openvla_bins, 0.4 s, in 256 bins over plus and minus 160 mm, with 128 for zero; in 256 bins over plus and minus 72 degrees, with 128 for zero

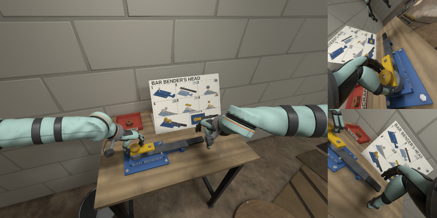R 157 114 497, -1 79 61, -26 -59 76, 71, tips 13 -2 105, 18 81 106, 4 81 105. L -126 166 532, -1 80 60, -79 36 -49, 47, tips 13 -9 105, 18 -69 105, 3 -69 105. Base. Camera 548, 0 -79 -61

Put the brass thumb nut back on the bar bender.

128 128 128 128 128 128 224 128 128 128 128 128 128 128 128 128 129 127 128 129 63 78 126 128 124 128 128 132 128 128 132 128 128 128 128
